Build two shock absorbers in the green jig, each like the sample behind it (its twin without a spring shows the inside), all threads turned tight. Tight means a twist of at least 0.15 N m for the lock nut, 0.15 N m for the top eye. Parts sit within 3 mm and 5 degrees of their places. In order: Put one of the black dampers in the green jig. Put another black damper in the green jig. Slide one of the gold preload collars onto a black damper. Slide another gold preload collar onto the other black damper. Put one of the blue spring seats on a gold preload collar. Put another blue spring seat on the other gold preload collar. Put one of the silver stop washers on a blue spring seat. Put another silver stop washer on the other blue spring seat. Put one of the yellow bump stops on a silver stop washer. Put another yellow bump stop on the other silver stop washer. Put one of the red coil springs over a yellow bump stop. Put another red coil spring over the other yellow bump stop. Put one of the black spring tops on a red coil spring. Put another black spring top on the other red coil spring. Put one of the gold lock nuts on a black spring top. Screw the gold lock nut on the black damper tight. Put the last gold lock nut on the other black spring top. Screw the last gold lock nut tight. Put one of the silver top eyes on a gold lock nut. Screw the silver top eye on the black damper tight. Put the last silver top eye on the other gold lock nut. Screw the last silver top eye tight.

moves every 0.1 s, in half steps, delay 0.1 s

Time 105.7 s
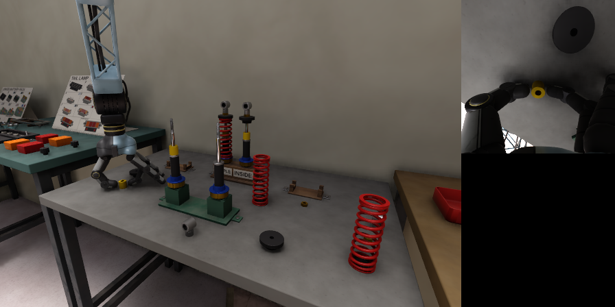C518 R411582429499600500595500532026t500474658i530624657m500524660r470625657e439423362

Rt500499499i500497503m500497498r500497503
Rt500501498i500493506m500493496r500493506
Rt500504498m500492496r500493506
Rt500506498i500492506m500492497r500492506
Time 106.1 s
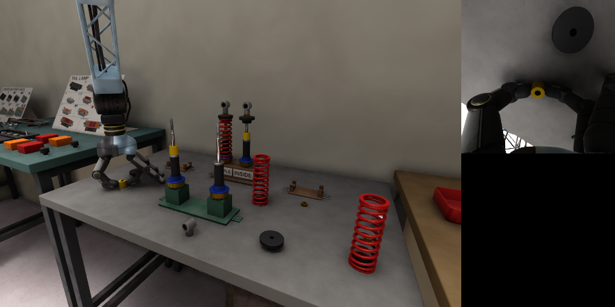C518 R411582429499600500595500532021t500476657i530622660m500520659r470622659e439423362

R500496500i500492506r500492506
R503482500t500506498i500492506r500492506
R508462500500502500500i500492505m500492497r500492505
R527436499500506500500i500492505m500491497r500492505e528460474
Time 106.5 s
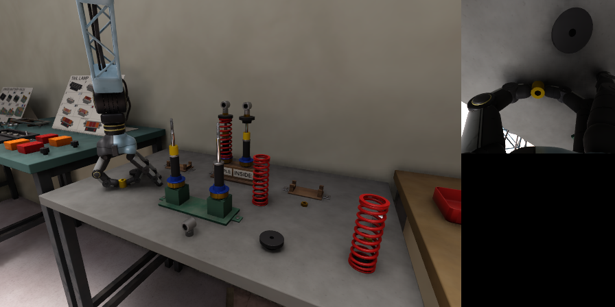C518 R411581429500600500595500532019t500477657i530612667m500520659r470612667e440422362

R547418500500508500500i500493504r500493504
R567408497500510500500i500493504r500492504
R575406492497512500500
R581406489497516500500i500495502r500494503
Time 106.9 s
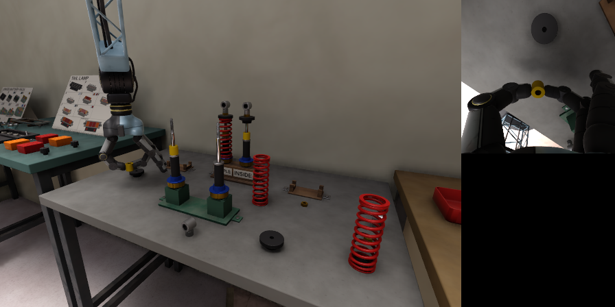C518 R420564429500600501596500526018t500478657i530603673m500519660r470603672e446411354

R585408485500516500500i500496502r500494503
R587412478500516500500e544446442
R588416474497518500500i500496502
R589422468497518500500
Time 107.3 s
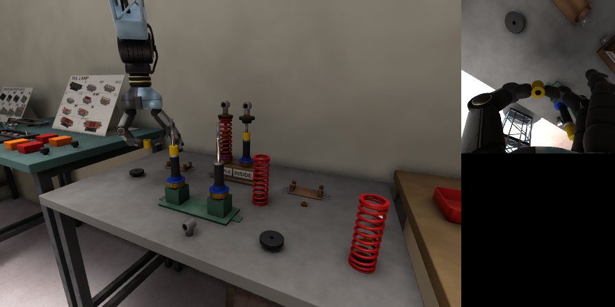C518 R438544426500600501599500515018t500478657i530598675m500519660r470596676e455397341

R589424463500518500500
R590428456500518500500
R593434450497518500500
R592440443497518500500e524460433
